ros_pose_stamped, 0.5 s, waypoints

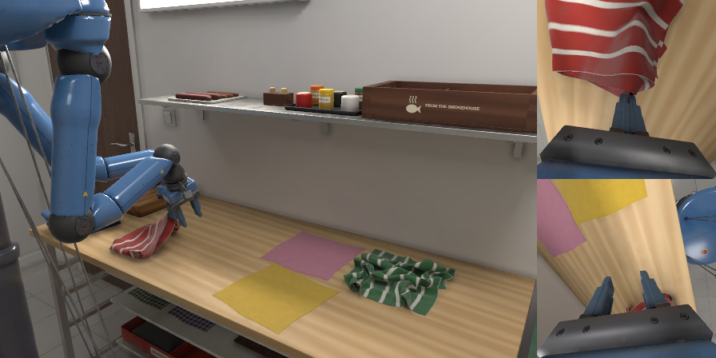R 374 -219 207, 34 0 -94, -90 29 -33, 48. L 521 6 117, 1 -1 -100, 100 -5 2, 3. Base. Camera -545 -1105 724, 80 52 -30, 54 -84 -2
right_pose: {position: {x: 0.3737, y: -0.2187, z: 0.2069}, orientation: {x: -0.587, y: 0.791, z: -0.103, w: 0.139}}
right_gripper: {position: 0.0475}
left_pose: {position: {x: 0.5211, y: 0.0062, z: 0.1172}, orientation: {x: 0.725, y: 0.689, z: 0.003, w: 0.008}}
left_gripper: {position: 0.0025}
base: {forward: 0.0000, left: 0.0000, turn_left: 0.000}

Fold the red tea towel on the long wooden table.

right_pose: {position: {x: 0.3733, y: -0.2186, z: 0.2072}, orientation: {x: -0.587, y: 0.791, z: -0.103, w: 0.139}}
left_pose: {position: {x: 0.5169, y: -0.0020, z: 0.1735}, orientation: {x: 0.639, y: 0.764, z: 0.048, w: 0.074}}
left_gripper: {position: 0.0009}
base: {forward: 0.0000, left: 0.0001, turn_left: 0.000}
